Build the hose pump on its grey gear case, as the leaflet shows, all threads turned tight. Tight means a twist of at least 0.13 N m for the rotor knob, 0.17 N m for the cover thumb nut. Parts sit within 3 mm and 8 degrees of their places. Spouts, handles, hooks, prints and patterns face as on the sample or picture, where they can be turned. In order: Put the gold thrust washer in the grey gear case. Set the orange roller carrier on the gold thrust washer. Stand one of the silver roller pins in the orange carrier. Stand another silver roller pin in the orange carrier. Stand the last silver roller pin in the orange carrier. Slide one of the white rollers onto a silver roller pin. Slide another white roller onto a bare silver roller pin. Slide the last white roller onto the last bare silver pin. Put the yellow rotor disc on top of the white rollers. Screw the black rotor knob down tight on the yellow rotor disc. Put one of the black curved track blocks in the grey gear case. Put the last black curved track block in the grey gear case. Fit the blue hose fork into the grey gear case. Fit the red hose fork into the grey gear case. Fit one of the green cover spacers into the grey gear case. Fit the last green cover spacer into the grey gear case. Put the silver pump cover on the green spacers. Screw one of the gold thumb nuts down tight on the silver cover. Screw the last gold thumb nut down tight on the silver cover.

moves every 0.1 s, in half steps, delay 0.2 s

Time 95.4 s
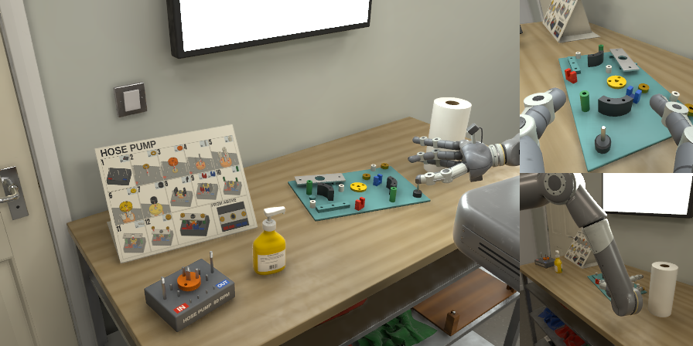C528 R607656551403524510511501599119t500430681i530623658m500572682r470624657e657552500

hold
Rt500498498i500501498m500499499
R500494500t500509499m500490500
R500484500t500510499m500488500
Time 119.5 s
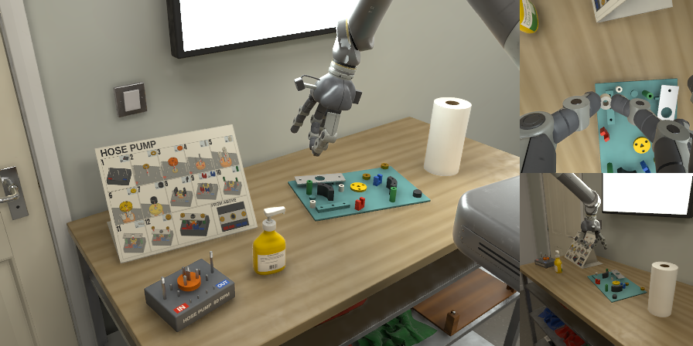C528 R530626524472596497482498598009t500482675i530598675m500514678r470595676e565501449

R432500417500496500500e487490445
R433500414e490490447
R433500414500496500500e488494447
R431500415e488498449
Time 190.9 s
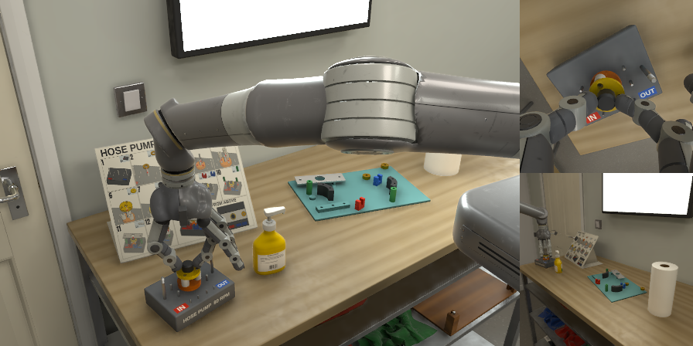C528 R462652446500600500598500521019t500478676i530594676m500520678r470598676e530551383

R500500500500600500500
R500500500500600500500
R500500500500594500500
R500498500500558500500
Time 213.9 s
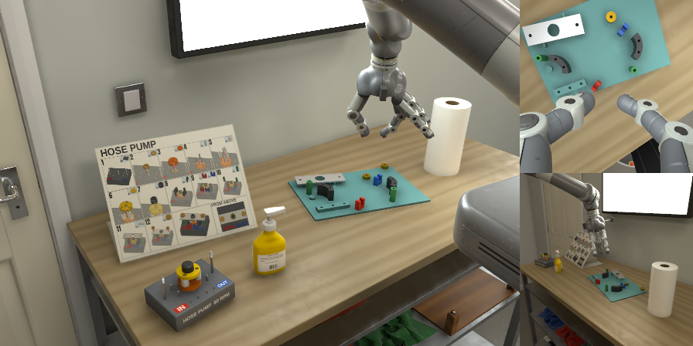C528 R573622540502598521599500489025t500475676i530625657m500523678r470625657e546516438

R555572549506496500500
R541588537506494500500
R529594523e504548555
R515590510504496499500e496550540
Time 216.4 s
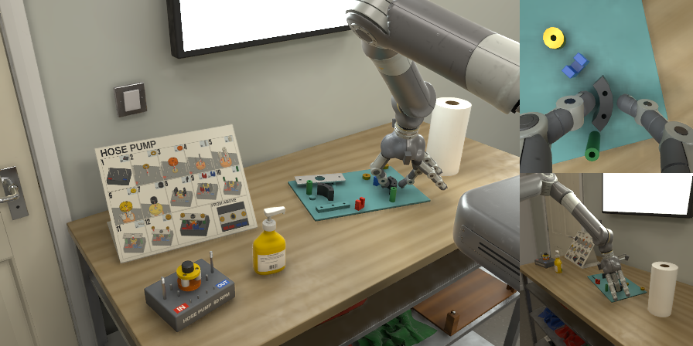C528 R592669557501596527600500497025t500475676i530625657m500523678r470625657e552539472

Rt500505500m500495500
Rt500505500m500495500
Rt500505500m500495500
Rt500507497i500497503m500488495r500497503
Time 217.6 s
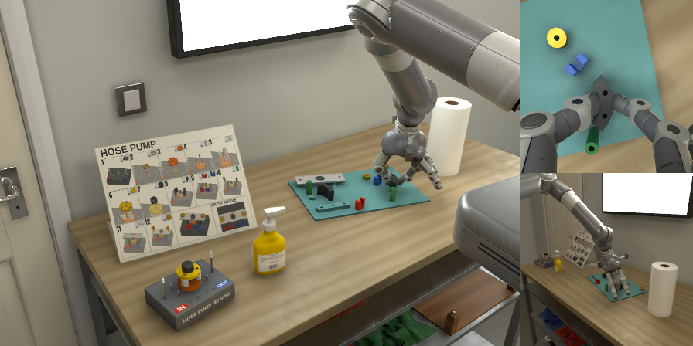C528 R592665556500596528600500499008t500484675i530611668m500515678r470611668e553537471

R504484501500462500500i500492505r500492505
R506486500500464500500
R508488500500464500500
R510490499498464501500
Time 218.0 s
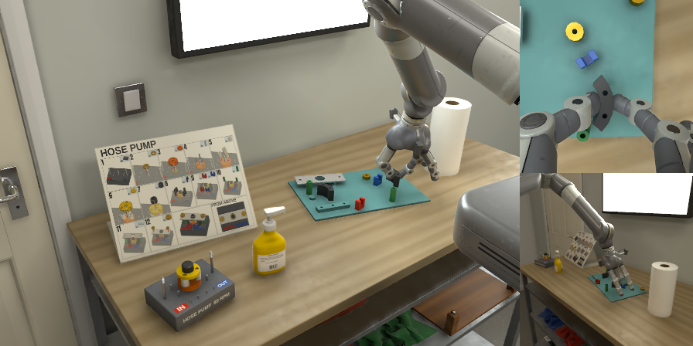C528 R593661556493596527597500525008t500484675i530601674m500515678r470601674e558531473

R514494498498464501500
R512498499501464502500
R512502499501464502500
R510508499498462501500e527502524
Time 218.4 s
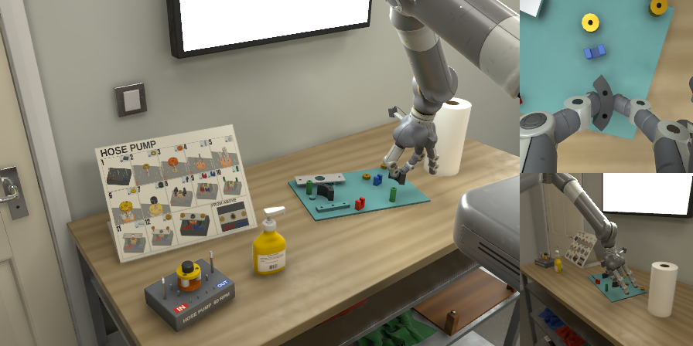C528 R595660556486596524586500551008t500484675i530599675m500515678r470599675e565526477

R508510500500462500500
R506512498500464500500
R506512500500464500500
R504512501500464500500
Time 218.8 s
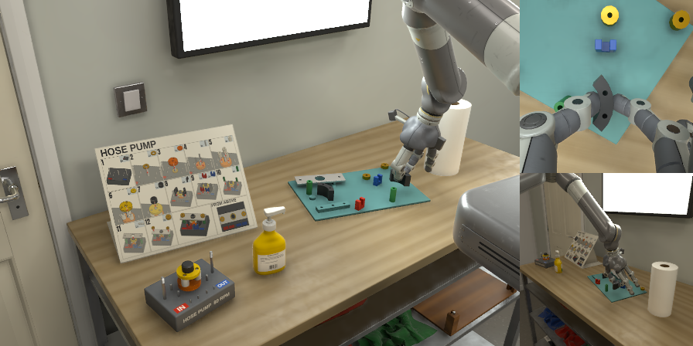C528 R596662556480596519568500573008t500484675i530599675m500515678r470599675e572526482

R502514501500464500500
R502516499498464501500
R502516501498464501500
R502512501500472500500
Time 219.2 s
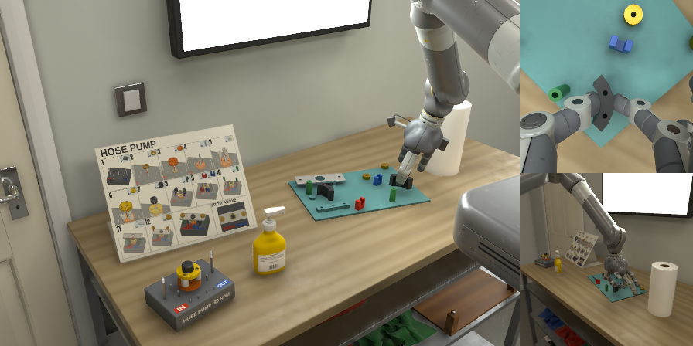C528 R597665556475596512545500589008t500484675i530599675m500515678r470599675e578527487

hold
R499500498500498500500
hold
hold
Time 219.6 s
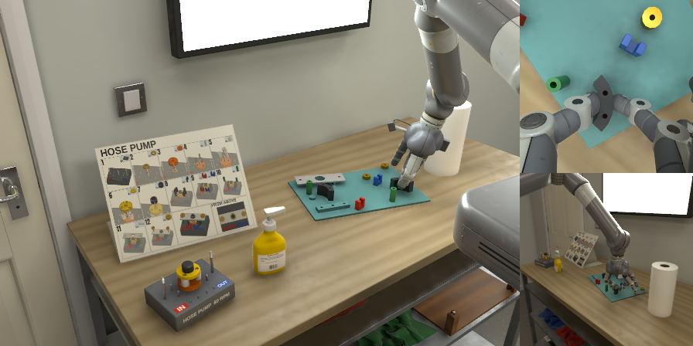C528 R598667556474596508530500595008t500484675i530599675m500515678r470599675e582529490

R499506498504504499500
R499510496506506498500
R499510496
R499508498
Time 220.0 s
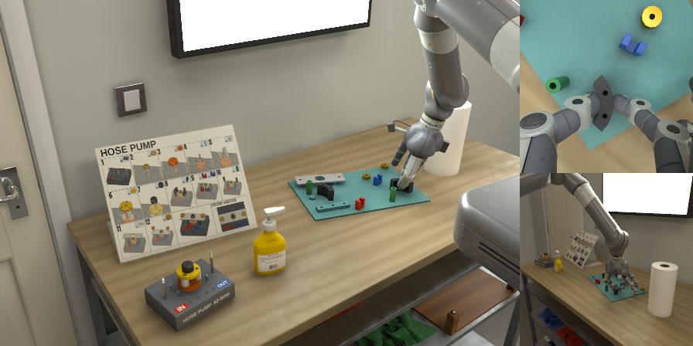C528 R597668555474596510532499595008t500484675i530599675m500515678r470599675e582529490

R502506499
hold
hold
hold
R500500500t500511496m500481492
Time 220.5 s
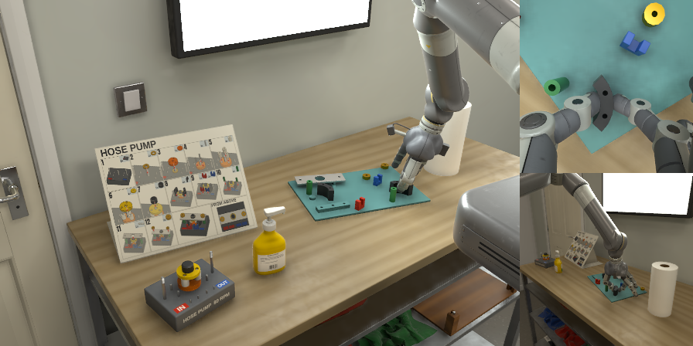C528 R597669555475596511532498595008t500484675i530599675m500515678r470599675e581530490

R500498500t500501500m500499500
Rt500498500m500501500
Rt500497500m500502500
Rt500496499m500503499
R500496500t500492500i500507496m500508500r500507496
R500478500t500484500i500514491m500516500r500514491e493488489
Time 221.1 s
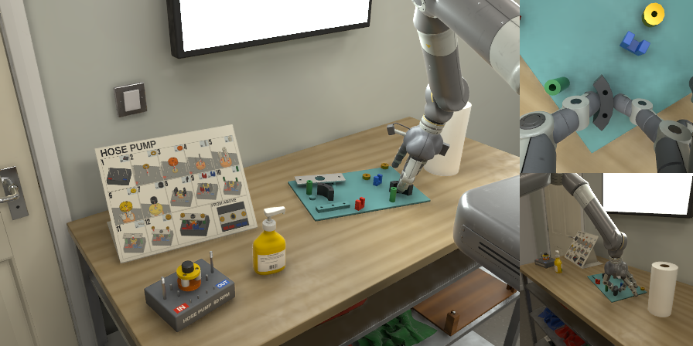C528 R597669555475596511532498595013t500481676i530599675m500517679r470599675e581529490

R500460500500504500500t500478501i500515491m500522500r500519487e491476482
R498464499500516500500t500477500i500514490m500523499e488478480
R499480498500528500500t500483500i500512490m500515500r500511491e483488482
R499492498500534500500i500509492m500508500r500507494
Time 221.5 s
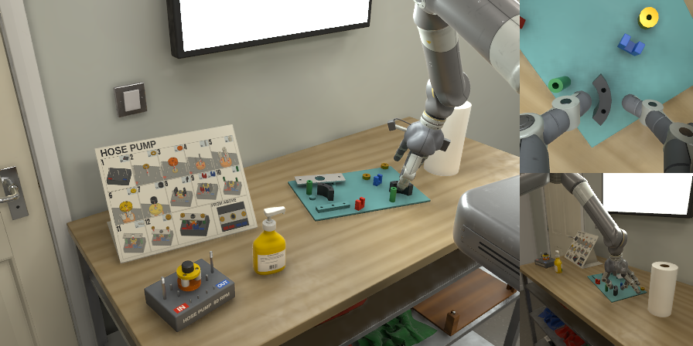C528 R597664555475596511534498594042t500467676i530611668m500532678r470612667e580527488

R500494500500536500500i500506495r500505496
R498494501500536500500
R499496498498536501500r500501499
R498496499500536500500
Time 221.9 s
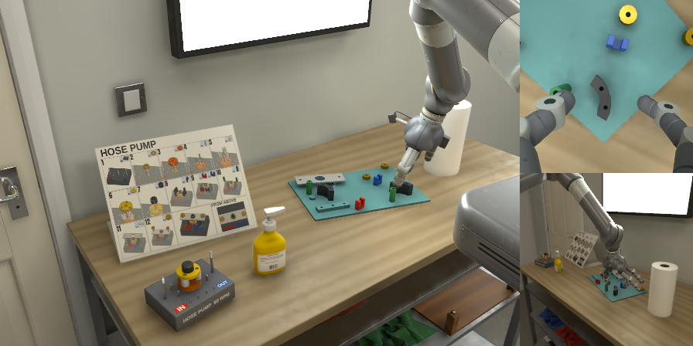C528 R597661555478596517555498583073t500451676i530623658m500547678r470624658e576525484

R498496499500536500500
R499494498500536500500
R498496499500534500500
R500496500500534500500
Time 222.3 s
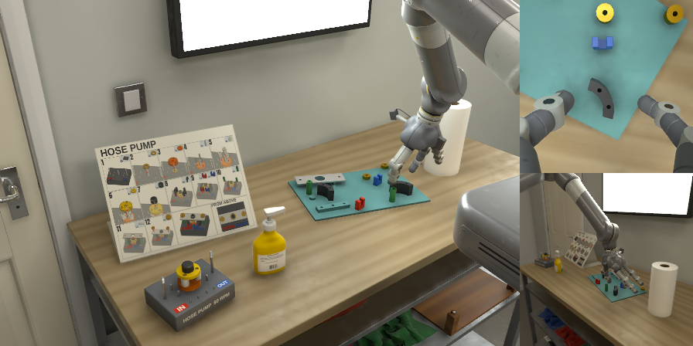C528 R597660555483596522576499564074t500450676i530625657m500547678r470624657e571525480

R499496498500536500500e468510480
R498496499500536500500
R498496499500536500500
R498496499500536500500
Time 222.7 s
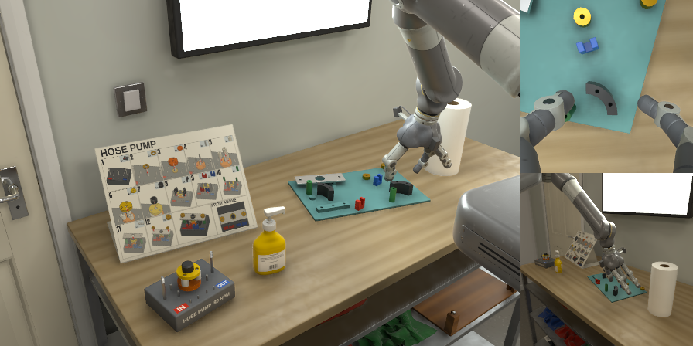C528 R597659555489596525591499541074t500450676i530624657m500547678r470624657e565526476

R498496499500536500500
R497496497500534500500
R497500497500534500500
R497502497500536500500
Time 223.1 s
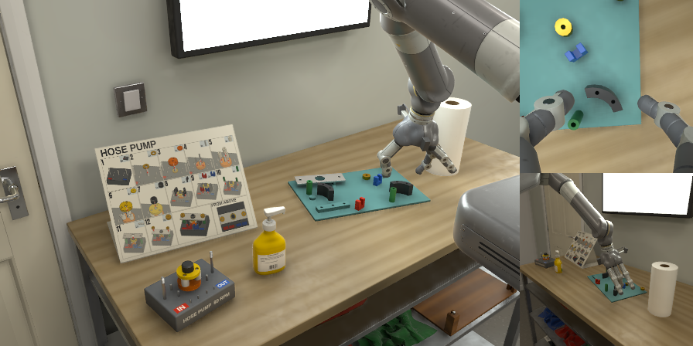C528 R597658555497596527599499514074t500450676i530624657m500547678r470624657e558528472

R495504497500536500500
R498504499500536500500e468534480
R498506499500534500500
R498504501502520499500
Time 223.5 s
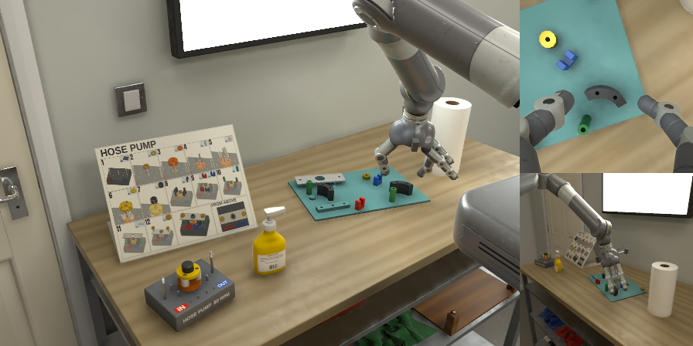C528 R596658554504596527599500487074t500450676i530624657m500547678r470624657e552533468

hold
R502500499500500500500
hold
R500502500
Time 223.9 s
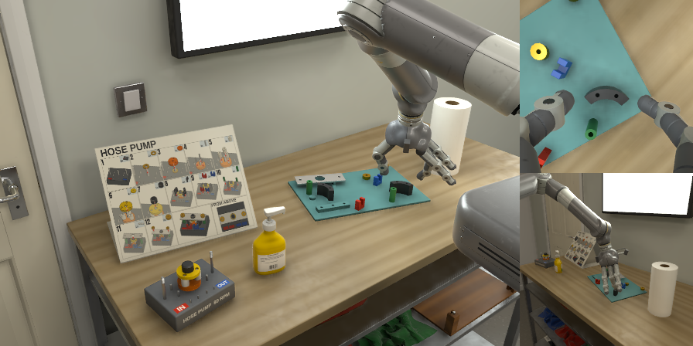C528 R596659554508596527596500471074t500450676i530624657m500547678r470624657e548537465

R500514500
R501528498
R501534498
R499534498
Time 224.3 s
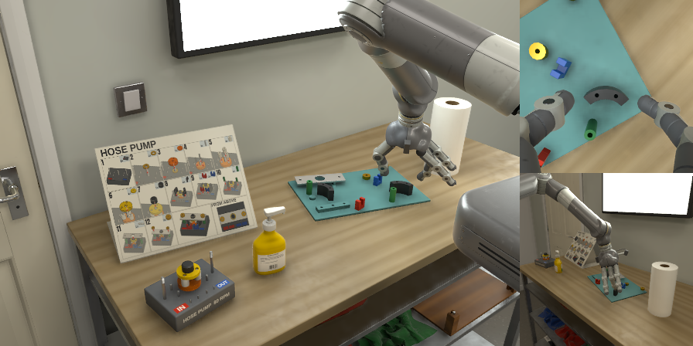C528 R596660554508596526596500471074t500450676i530624657m500547678r470624657e548538466

R500528500
R502520499
R500510500
hold
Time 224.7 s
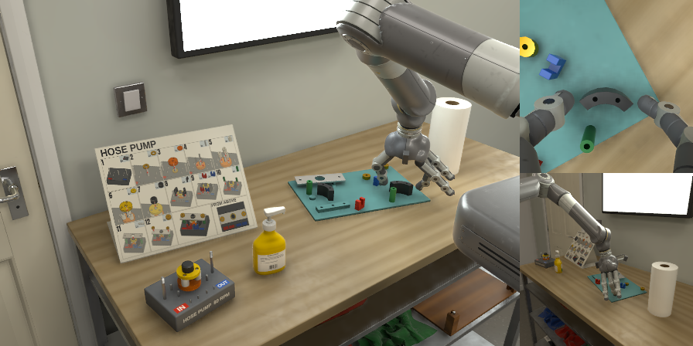C528 R596668553508596526596500471074t500450676i530624657m500547678r470624657e548542468

hold
R500500500
Rt500504500m500496500
Rt500505500m500495500
Rt500505500m500495500
Rt500505500m500495500
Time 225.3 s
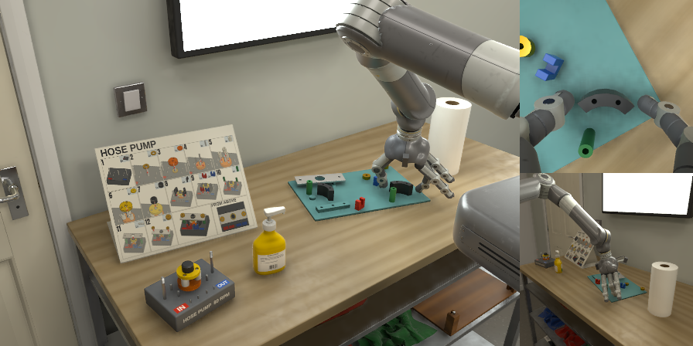C528 R596669553508596527596500471073t500451676i530624657m500547678r470624657e548543469

Rt500505500m500495500
Rt500505500m500495500
Rt500501500m500498500
Rt500509498i500497502m500485497r500497503
Rt500518496i500494505m500472492r500493506
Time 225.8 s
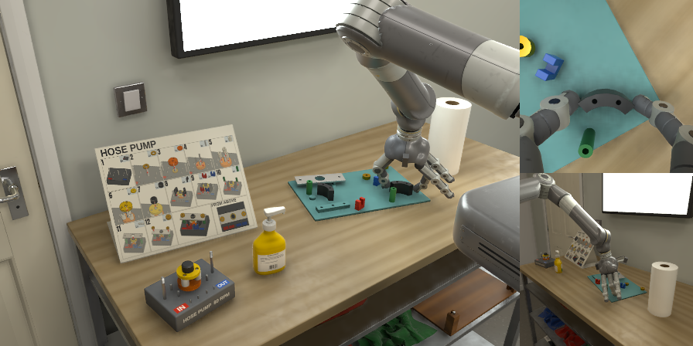C528 R596669553508596527596500471060t500457676i530624657m500541678r470624657e548543469

Rt500524494i500493506m500464488r500493506
R500496500i500492506r500492506
R500480500500498500500t500525494i500492506m500464489r500492506
R500458500500496500500i500492506r500492506
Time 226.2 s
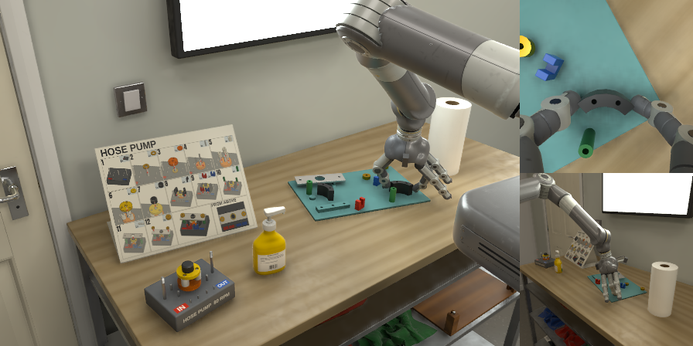C528 R596669553508596527596500471057t500458676i530619661m500538678r470619662e548543469

R502436499500490500500i500492505r500492505
R502418499500482500500i500492505r500492505
R499406498498476501500i500492505r500492505e518430474
R494398493498474501500i500492505r500492505
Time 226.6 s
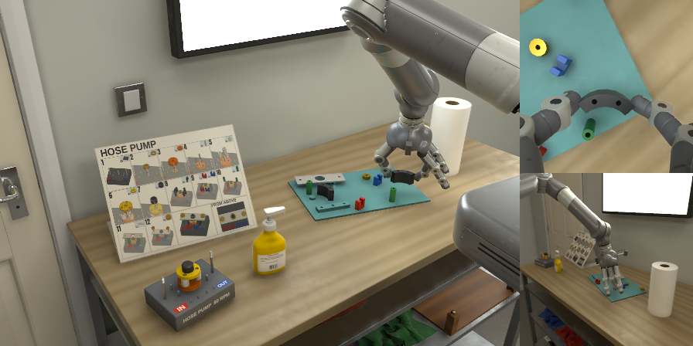C528 R596658553507596527597500477057t500459676i530608670m500539678r470608670e549536466

R484396486500472500500
R473400476500470500500
R457412464498468501500
R443428451498468499500
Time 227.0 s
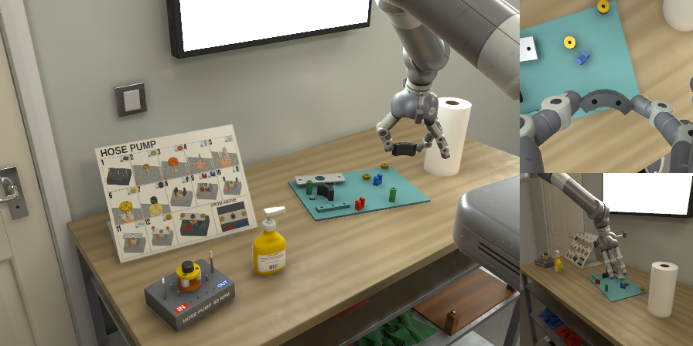C528 R594639552501596528600500495057t500459676i530600675m500539678r470600674e554519459

R430448442499466498500
R425466435500464500500
R422482432498464501500e512464437
R420492433498464501500e509472442
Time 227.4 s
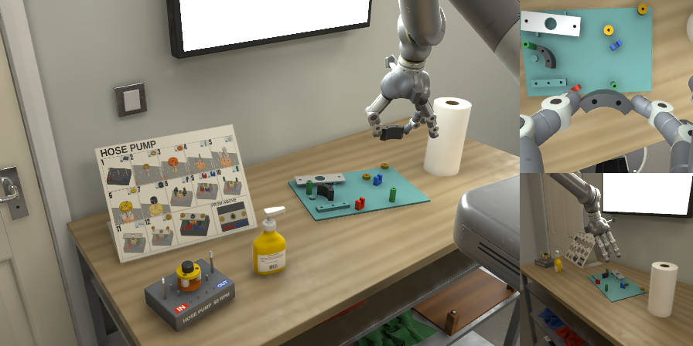C528 R580621540494596528597499523057t500459676i530599675m500539678r470599675e558504443

R418498433498464501500
R420500433498462501500
R422500434500462500500
R422500434500464500500
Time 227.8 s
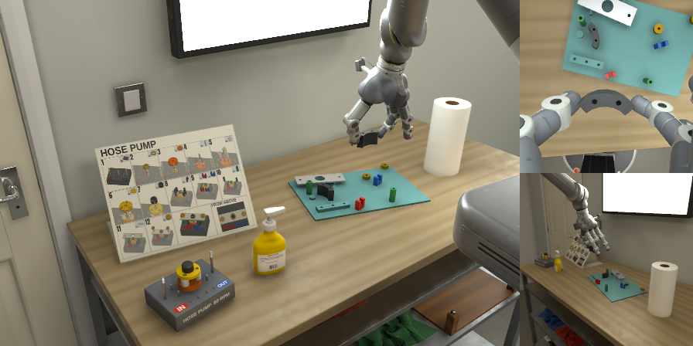C528 R562620525487596524587500549057t500459676i530599675m500539678r470599675e561497430

R420498435498464501500
R422500434498462501500e513490470
R425500435498462501500e509492473
R423500436498464501500e508492477
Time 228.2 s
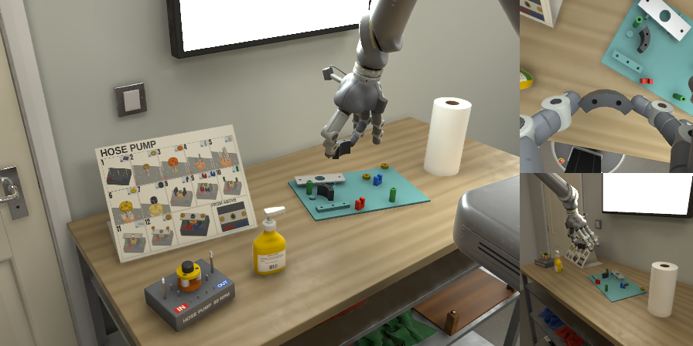C528 R544620511481596520570499572057t500459676i530599675m500539678r470599675e565492421

R423498438499464502500e507494481
R423500436499462502500
R425500435500462500500
R425500437500464500500
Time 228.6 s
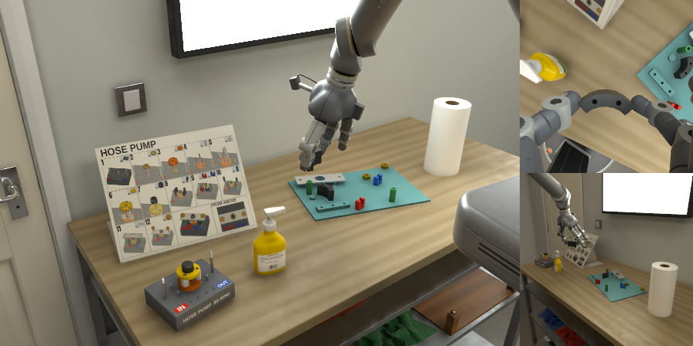C528 R526620497476596513547500588057t500459676i530599675m500539678r470599675e566491415

R423498436499464502500
R423500436498464501500
R421500437500464500500e483512484
R420500433501462502500e479514483
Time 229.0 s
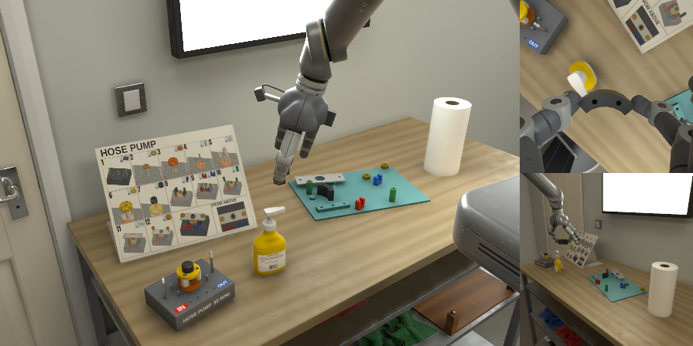C528 R509620483473596505520500598057t500459676i530599675m500539678r470599675e566491412

R419498431499462502500
R420498435500464500500
R418502433500464500500
R417504431499466502500
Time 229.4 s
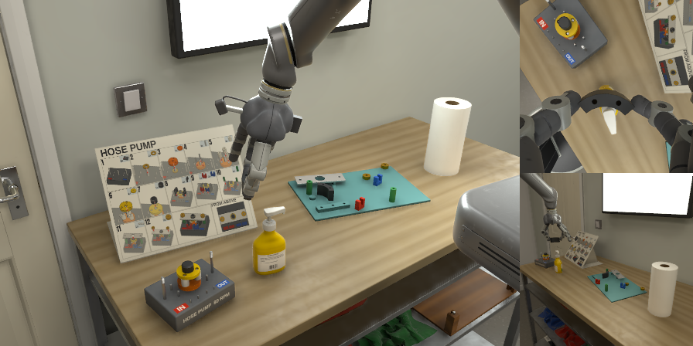C528 R493620470472596499495500600057t500459676i530599675m500539678r470599675e561494409

R418512433499466502500
R423526436500466500500e459542493
R429546443500468500500e453550494
R436562447499470502500e449556503
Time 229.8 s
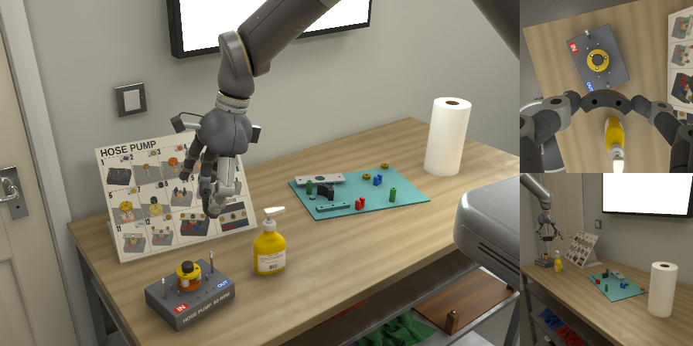C528 R472622454474596491465500594057t500459676i530599675m500539678r470599675e555500407

R450578460499470502500
R465588472499472502500
R480588487501478502500
R490578494501482502500
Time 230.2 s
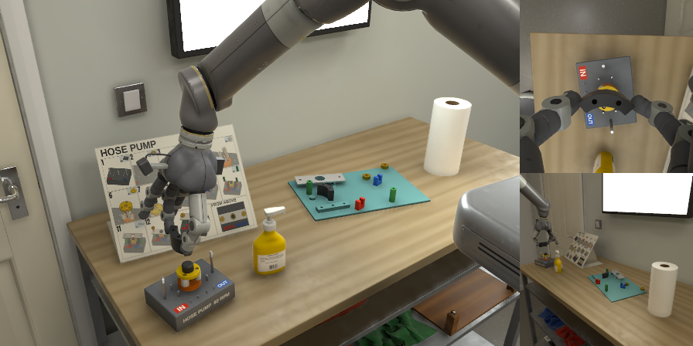C528 R459637443478596484443500582057t500459676i530599675m500539678r470599675e543513408

R498562499499486502500
R501546502499490502500
R501524502501494502500
hold
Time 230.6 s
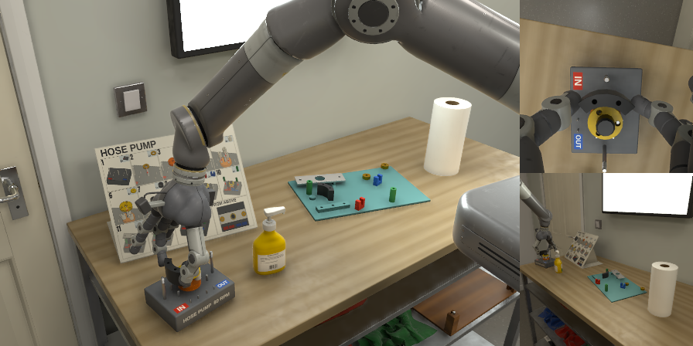C528 R457653441480596481433501574057t500459676i530599675m500539678r470599675e536523413

hold
hold
hold
R502504499
R502506499499498498500
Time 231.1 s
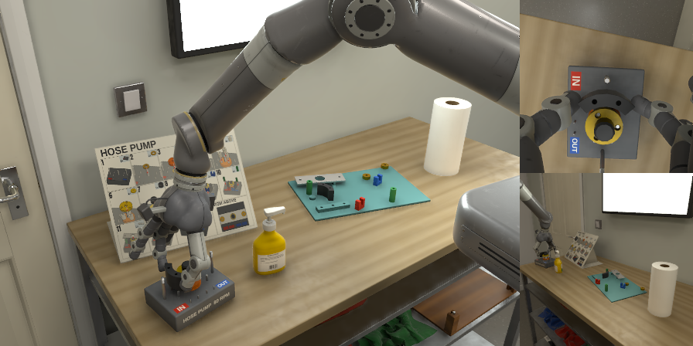C528 R457655442479596481432500573057t500459676i530599675m500539678r470599675e535525414

R502508499
R500510500
R500510500
R500510500
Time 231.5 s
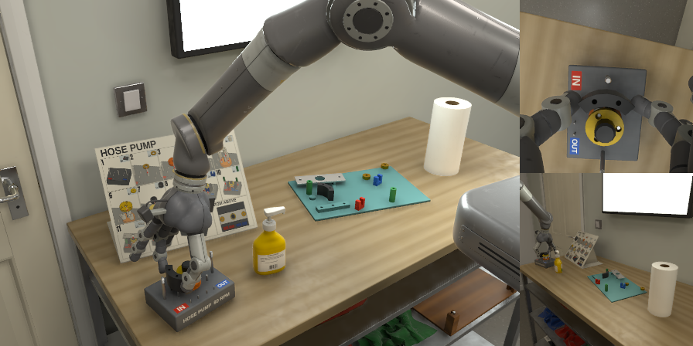C528 R457656441481596481431501572057t500459676i530599675m500539678r470599675e535526414

R500510500
R500512500
R502512499
R502514499e495510495
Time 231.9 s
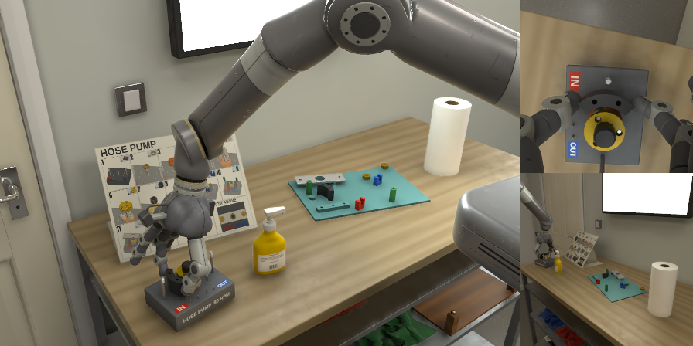C528 R457658441480596481431500572057t500459676i530599675m500539678r470599675e534527415

R502516499
R500516500
R500516500
hold
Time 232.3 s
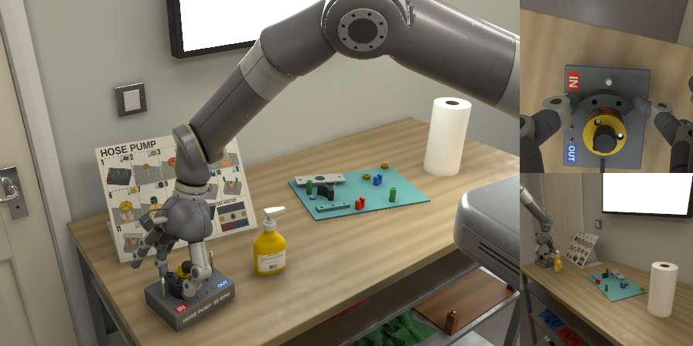C528 R457660441480596481431500572056t500459676i530599675m500539678r470599675e533529414

hold
R500502500
hold
hold
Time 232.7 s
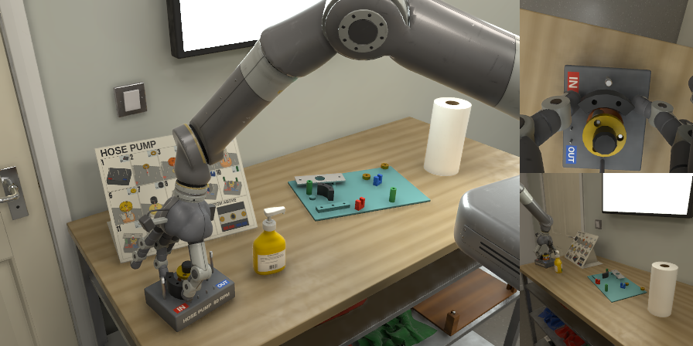C528 R457660441480596481431500572056t500459676i530599675m500539677r470599675e533529415

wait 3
R501502502t500512497m500481496
Rt500499500m500499500
Rt500499500m500501500
R502500499t500498500m500502500
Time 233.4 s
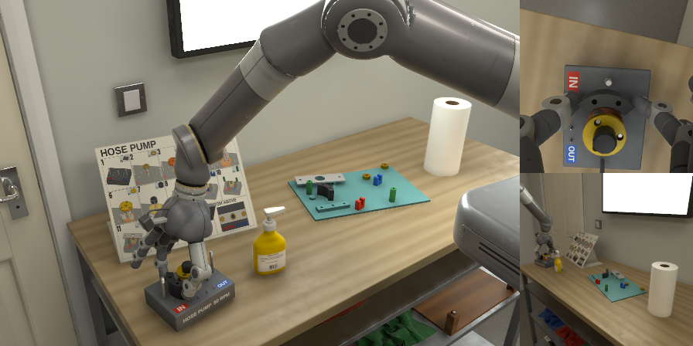C528 R457660441480596481431500572058t500458676i530599675m500539678r470599675e533529415

Rt500497500m500503500
R500496500t500493500i500507496m500507500r500507496
R500476500i500514491m500507500r500514491
R501450502t500496500i500515491m500504500r500515491
R503426503i500514490r500514490
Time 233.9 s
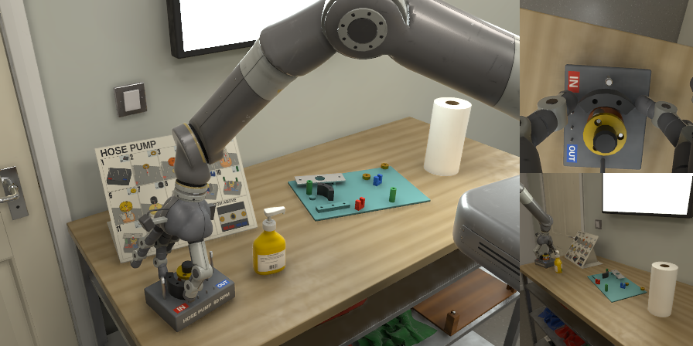C528 R457660441481596481431501572069t500453676i530602673m500545678r470603673e533529414

R506408507i500512490r500512490
R512402515i500509492r500509492
R520402528i500507495r500506495e537446498
R533412545e537450507
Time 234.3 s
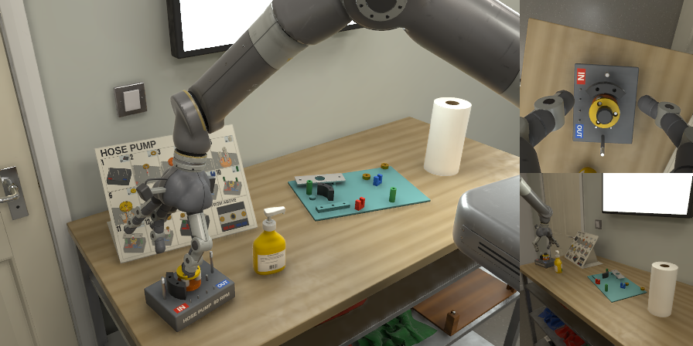C528 R458642442480596481431500572074t500451676i530619661m500548678r470620661e538519413

R544426556r500502499e536454519
R552446571499502498500e535462528
R559462579e530470533
R564480582e525478539
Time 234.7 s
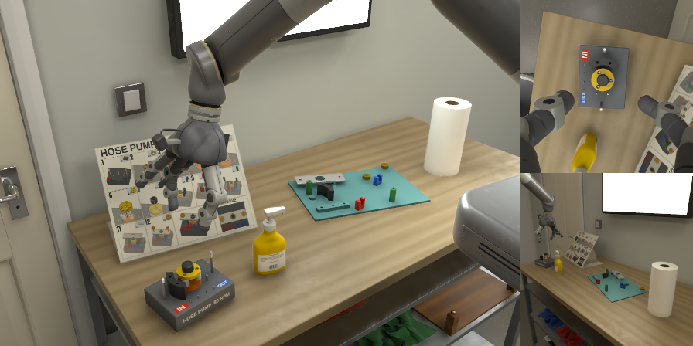C528 R466624453480596481431500573074t500451676i530624657m500548678r470625657e547508415

R562490585500500500500e519484540
R565498586e515490541
R565500586
R564500584499502498500
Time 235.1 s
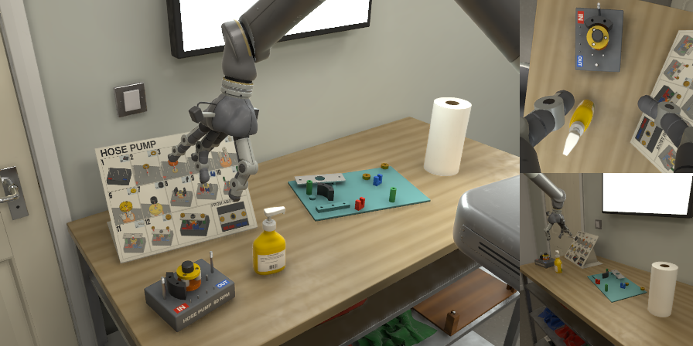C528 R480620471479596481432500573074t500451676i530624657m500548678r470624658e553502423

R564500584
R564500584
R564500584
R564500584500502500500e510506543
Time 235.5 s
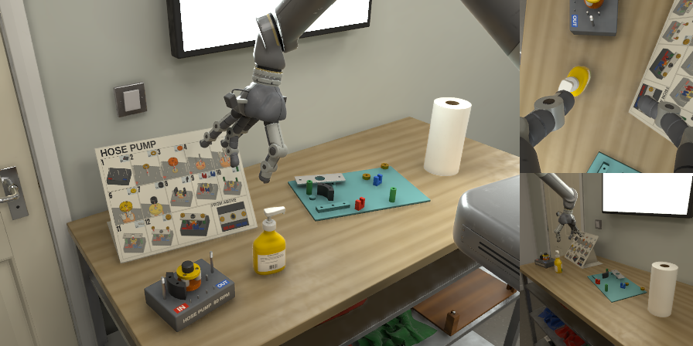C528 R495620489480596481432500574074t500451676i530624657m500548678r470624658e557501433

R564500584e510510543
R563500587e513512548
R565500586e514514550
R564500584500502500500
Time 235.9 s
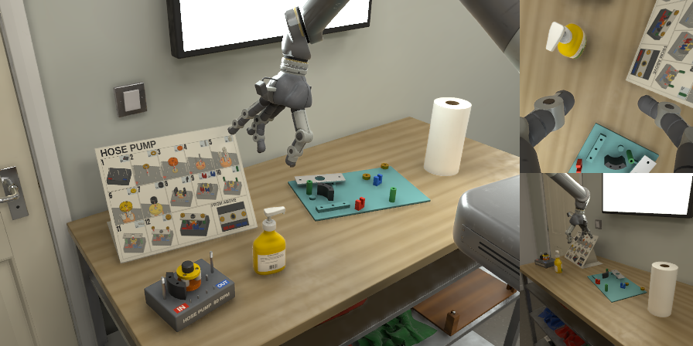C528 R509620507479596481433500574074t500451676i530624657m500548678r470624658e560502443

R562502585
R564506584
R564512584502502499500
R561526581
